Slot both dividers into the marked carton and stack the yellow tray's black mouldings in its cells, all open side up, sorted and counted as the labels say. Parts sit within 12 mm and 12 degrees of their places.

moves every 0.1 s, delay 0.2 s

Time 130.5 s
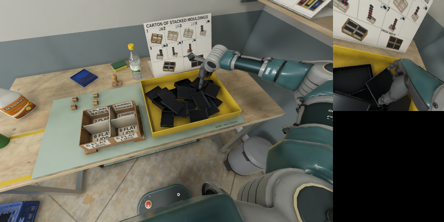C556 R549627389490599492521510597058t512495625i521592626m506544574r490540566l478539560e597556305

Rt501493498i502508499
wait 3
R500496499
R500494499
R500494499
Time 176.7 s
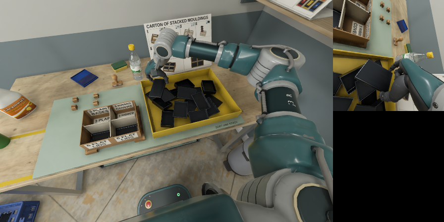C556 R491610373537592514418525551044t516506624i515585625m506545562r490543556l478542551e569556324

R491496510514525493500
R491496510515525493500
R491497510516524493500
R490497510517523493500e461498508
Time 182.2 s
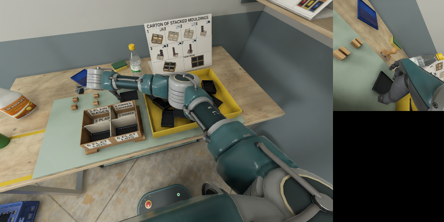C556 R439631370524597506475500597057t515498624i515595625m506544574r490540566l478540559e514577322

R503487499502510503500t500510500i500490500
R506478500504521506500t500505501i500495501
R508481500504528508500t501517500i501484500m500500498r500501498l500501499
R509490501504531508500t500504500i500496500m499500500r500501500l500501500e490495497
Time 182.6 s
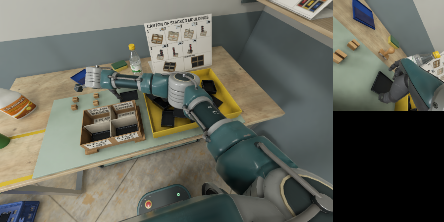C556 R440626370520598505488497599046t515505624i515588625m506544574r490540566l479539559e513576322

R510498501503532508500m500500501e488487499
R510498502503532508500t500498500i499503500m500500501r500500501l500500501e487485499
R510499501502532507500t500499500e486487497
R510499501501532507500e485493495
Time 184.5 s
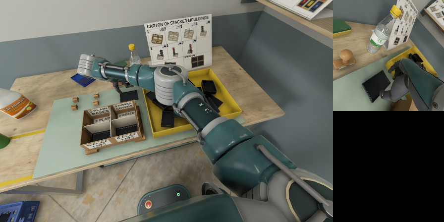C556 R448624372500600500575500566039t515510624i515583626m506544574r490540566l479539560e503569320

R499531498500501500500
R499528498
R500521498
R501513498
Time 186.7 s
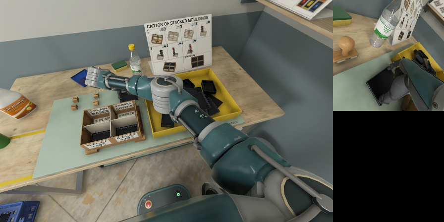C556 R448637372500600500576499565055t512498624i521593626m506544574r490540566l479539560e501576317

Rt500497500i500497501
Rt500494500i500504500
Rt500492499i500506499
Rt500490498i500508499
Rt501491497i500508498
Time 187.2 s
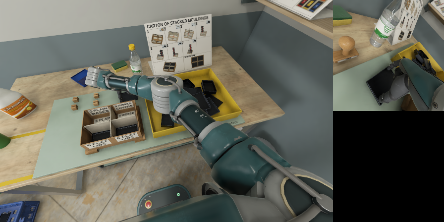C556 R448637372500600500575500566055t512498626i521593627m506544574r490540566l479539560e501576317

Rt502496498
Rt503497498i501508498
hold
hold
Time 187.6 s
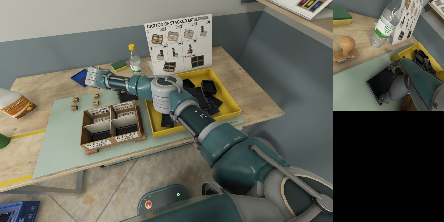C556 R448638372500600500575500566055t512499624i521594626m506544574r490540566l479539560e501576317

hold
R500497499
R500494499
Rt500496500i500505499
Rt500498501i500506499
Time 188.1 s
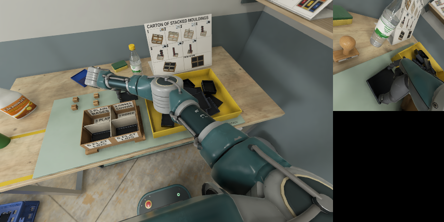C556 R448637372500600500575500566054t515500624i522595626m506544574r490540566l479539560e501575317

Rt499500501i500508498
Ri500508498
Rt499494500i501508498
Rt499489499
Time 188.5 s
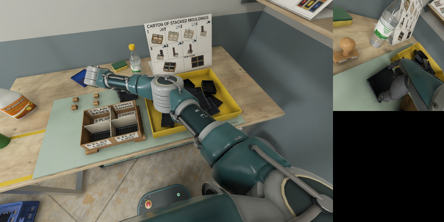C556 R448636372500600500575500566053t514504626i521598625m506544574r490540566l479539560e501575317

hold
hold
Rt501497499i500503500
Rt502497499
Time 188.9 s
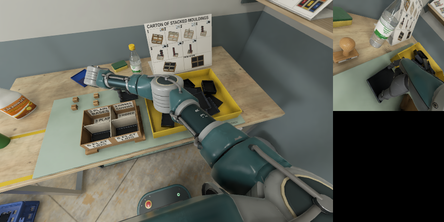C556 R448636372500600500575500566053t514502626i522597626m506544574r490540566l479539560e501575317

Ri500506499
Rt502497498i500508498
Rt501496498i500508498
Rt500492498i500508498
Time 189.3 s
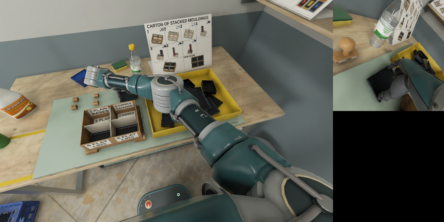C556 R448636372500600500575500566053t516504626i521599626m506544574r490540566l479539560e501575317

hold
hold
hold
Rt498492499i501508497
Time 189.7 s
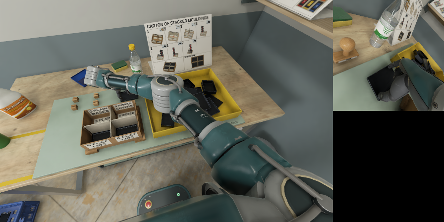C556 R448636372500600500575500566053t516504625i521600626m506544574r490540566l479539560e501575317

Ri502508497
hold
Rt498492500i502506498
Ri501505499
Rt498490499i500504499
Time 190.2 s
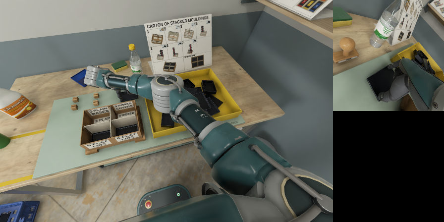C556 R448636372500600500575500566054t515503625i522599626m506544574r490540566l479539560e501575317

hold
hold
hold
hold
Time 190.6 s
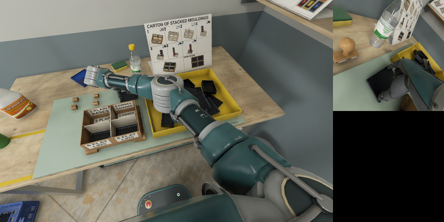C556 R448636372500600500575500566054t514501626i522597627m506544574r490540566l479539560e501575317

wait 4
R500483499500493500500
R500467499500484500500e522481516
R501458500500474500500
R501462499500468500500
R500465499500464500500
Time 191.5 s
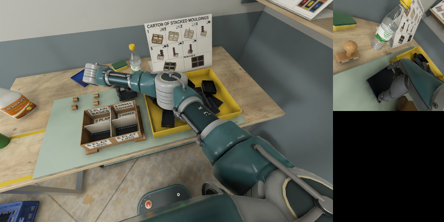C556 R448628372500600500565500576054t514501626i522596627m506544574r490540566l479539560e509569322

R499467497500463500500
R498472493499463500500
R496477487499463500500e534487507
R493485480500463500500e530490505
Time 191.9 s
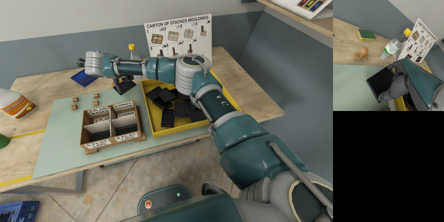C556 R447614371500600501521499598054t514501626i522596627m506544574r490540566l479539560e525562328

R491491474500463500500e527495503
R490497469500463500500e524502501
R489499467499463500500e520501501
R489500465499463500500
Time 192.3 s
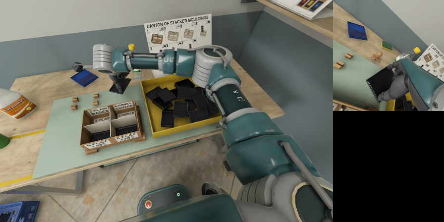C556 R444609361500600501463500593054t514501626i522596627m506544574r490540566l479539560e536560329

R489501465499463500500
R488499466500463500500
R488501466500463500500
R488500465500463500500
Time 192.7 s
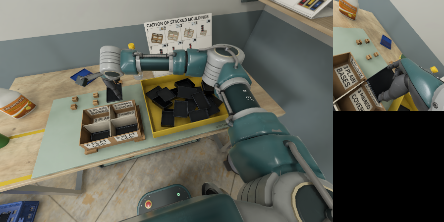C556 R440608348500600500422500563054t514501626i522596627m506544574r490540566l479539560e541560329

R489500465499463500500
R489500465499462499500e493504499
R489501466499462499500e489505499
R488500465500463500500e483506499
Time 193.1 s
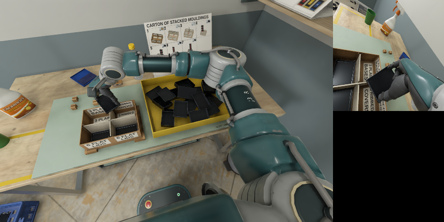C556 R435608334500600500401500515054t514501626i522596627m506544574r490540566l479539560e540562329

R489501465500463500500
R488499465500463500500
R489502466499463499500
R490507469499463499500
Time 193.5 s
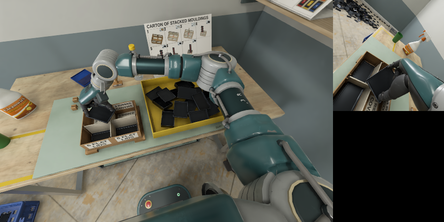C556 R432609322500600501405500470054t514501626i522596627m506544574r490540566l479539560e533565328

R492511474500466500500
R495509484500478500500
R498504493500491500500
hold
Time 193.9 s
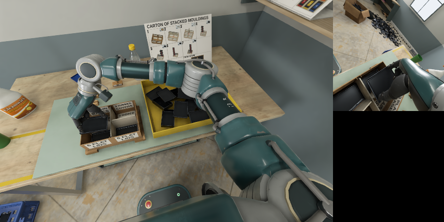C556 R428612311500600500429500429054t514501626i522596627m506544574r490540566l479539560e522570326

hold
hold
hold
hold
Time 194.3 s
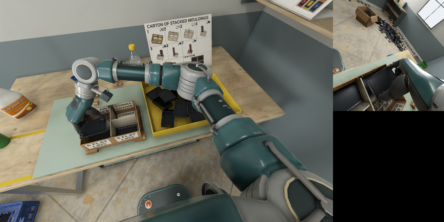C556 R428612311500600500432500427054t514501626i522596627m506544574r490540566l479539560e522570326

R499500499
hold
hold
R500500499
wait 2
Re500490502
Re501474505
Re500465505
R500500499e498464503
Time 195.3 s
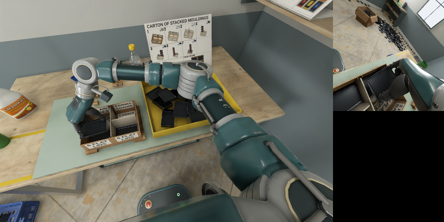C556 R428612311500600500432500427054t514501626i522596627m506544574r490540566l479539560e522566327

Re497463502
R500501499501499500500
hold
R500499499
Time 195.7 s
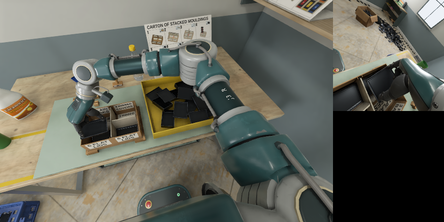C556 R428613311500600500432500427054t514501626i522596627m506544574r490540566l479539560e521552328

hold
hold
R500501498500501500500
R502505496500505500500
R504511493500508499500
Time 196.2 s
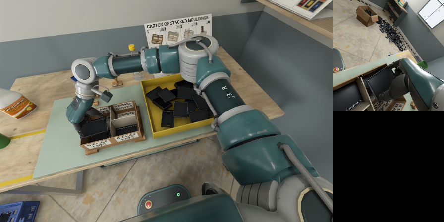C556 R428612311500600500432500427054t514501626i522596627m506544574r490540566l479539560e521553328

R503517494500507499500
R501523496
R500527498
R500530499e497517499
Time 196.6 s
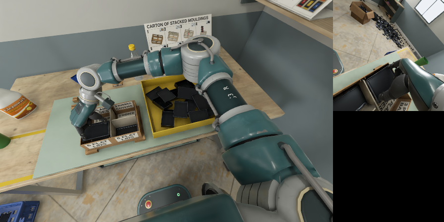C556 R429619309501600500426501433054t514501626i522596627m506544574r490540566l479539560e523555328

R500528499e497516498
R499526498e497513498
R499518498
R500513499
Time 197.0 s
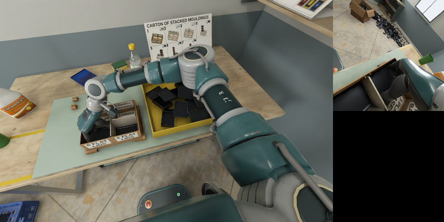C556 R429630309501600500426500433054t514501626i522596627m506544574r490540566l479539560e522561327

R500506501i500508498
Rt500492498i499508498
Rt500493498
Ri499508498
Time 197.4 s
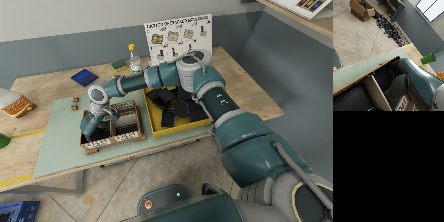C555 R428633309500600501426501433054t514501626i521596627m506544574r490540566l479540559e521562328

Rt500492498
Rt500500499i494498498
R500501500t501506499i495494498
R500500500t501510500i496492499
R500499500t501504500i499490500
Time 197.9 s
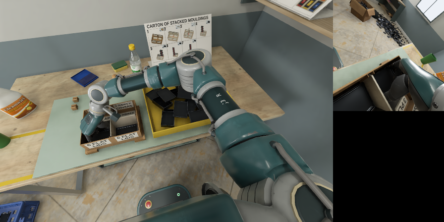C555 R429633309500600501426501433054t514500625i517595626m506544574r490540566l479540559e521562327

R500495500t500504500i500494500
R500488500t500503500i500496500
R500475500499502500500t500505500i500496500
R500461500499504500500t501519498i501482498m500500497r500500498l500500498
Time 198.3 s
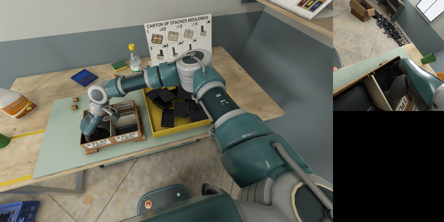C556 R429632309501600500426501433042t515508625i515585626m506544574r490540566l479540560e521561327

R504453504499510500500t501529495i502471495r500500497
R512452510499517499500t499496500i499504500m500500501r500500501l500499500e524462504
R523463520498521499500m500500502r500500502l500500501e534463503
R535480530498521499500
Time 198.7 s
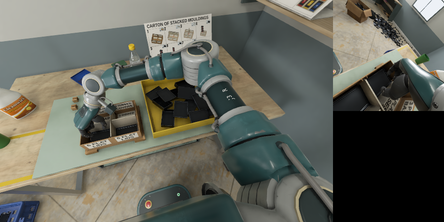C556 R430617310500600499420500440009t516530622i517563623m506544572r490540564l479540558e527550329

R542496536498521498500l500500501
R544498539498520498500
R544500538499520498500e543494496
R544500538499519498500e543491493
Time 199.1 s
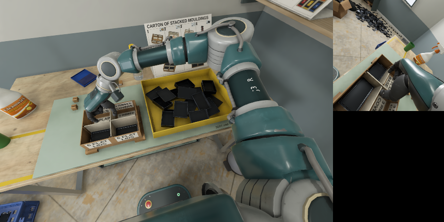C556 R446609324502600496405500469038t515510624i515583625m506544574r490540566l478539560e545543329

R543500538499519498500e537492492
R543500538499519498500
R544500538499520497500
R544500538499520497500
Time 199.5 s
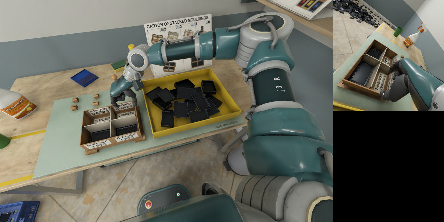C556 R464610340502600493400502496039t515510624i515583625m506544574r490540566l478539560e562541325

R544500538499519497500e527495489
R543499538499519497500
R543499537499519497500
R543500537500519497500
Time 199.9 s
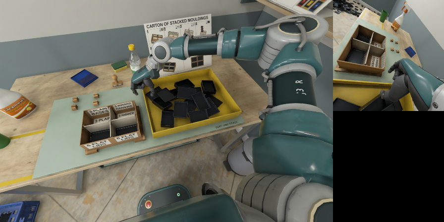C556 R482610355503599490403506523039t515510624i515583625m506544574r490540566l478539560e573539321

R537507533500518497500e512500494
R527517524500516497500
R516520514500511497500
R507512505
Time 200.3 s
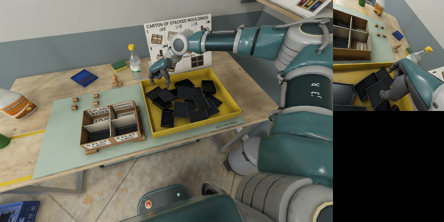C556 R495612367504599488411509544039t515510624i515583625m506544574r490540566l478539560e578539318

hold
R499499498
hold
hold
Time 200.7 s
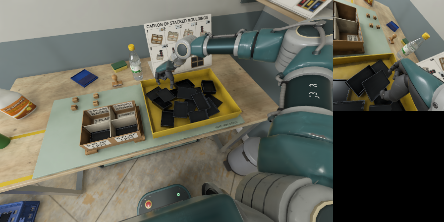C556 R499616370505599487414511550039t515510624i515583625m506544574r490540566l478539560e579540318

hold
hold
R499499498
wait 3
R499511496500501500500
R499522494
R499530493499501500500
R499527495
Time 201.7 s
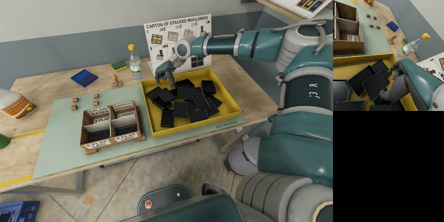C556 R499619369505599487415511551039t515510624i515583625m506544574r490540566l478539560e578542319

R500520496e498509502
R500512497e497504502
R499505497
hold
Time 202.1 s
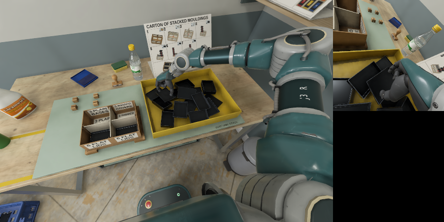C556 R499628368505599486415511551039t515510624i515583625m506544574r490540566l478539560e577545320

hold
hold
R500500499
R500501499
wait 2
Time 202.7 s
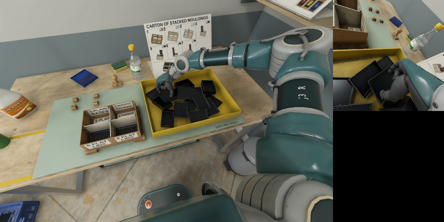C556 R499630368505599487415511551039t515510624i515583625m506544574r490540566l478539560e577545320

hold
R499501498i501500500
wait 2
R499501498500500500500t499492501i499505500
Rt499493501i498508500
Rt498493500i497508499
Rt497490499i497508499
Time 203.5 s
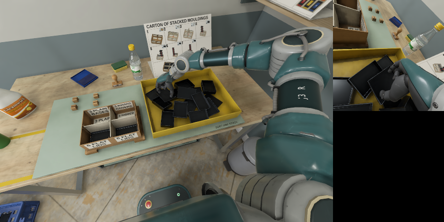C556 R498630368504599487415511551046t514504625i514587626m506544574r490540566l478539560e577545320

Rt497488498i498508498
Rt497488498i500508499
Rt498485496i502508499
Rt499487496i503507499
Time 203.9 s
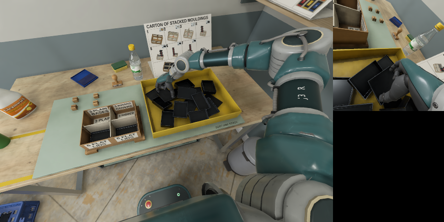C556 R499630368505599487415511551056t510497625i512593625m506544574r490540566l478539560e577546320

Rt500490497i503508499
Rt502495498i503509499
Rt503497499i502508499
Rt504498500i501508499
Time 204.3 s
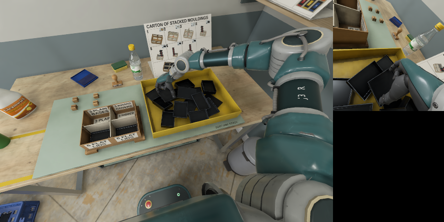C556 R499630368505599487415511551057t510495624i514591625m506544574r490540566l478539560e577545320

Rt504499500i498508498
Rt504498500i498505499
Rt501496500i500502500
R499500499t499494499i502504500
